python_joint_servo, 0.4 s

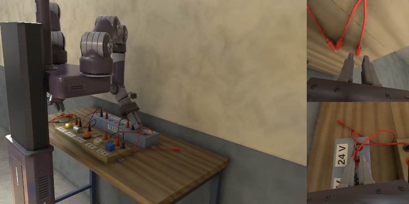R joints -37 62 26 100 -70 38 11, 323 -151 910, 10 -65 -76, -99 -14 -1, 11. L joints 72 28 93 54 -46 -25 7, 228 483 869, 41 25 -88, -54 84 -1, 21. Torso joints 881. Base. Camera -512 -1049 1348, 70 67 -25, 70 -71 5
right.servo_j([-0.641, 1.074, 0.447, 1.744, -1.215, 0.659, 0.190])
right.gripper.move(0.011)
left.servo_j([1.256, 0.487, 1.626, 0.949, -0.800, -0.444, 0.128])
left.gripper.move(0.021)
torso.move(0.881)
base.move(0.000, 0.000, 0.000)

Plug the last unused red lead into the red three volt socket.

right.servo_j([-0.633, 1.112, 0.445, 1.717, -1.233, 0.648, 0.202])
right.gripper.move(0.000)
left.servo_j([1.279, 0.717, 1.528, 0.923, -0.668, -0.630, -0.022])
torso.move(0.879)
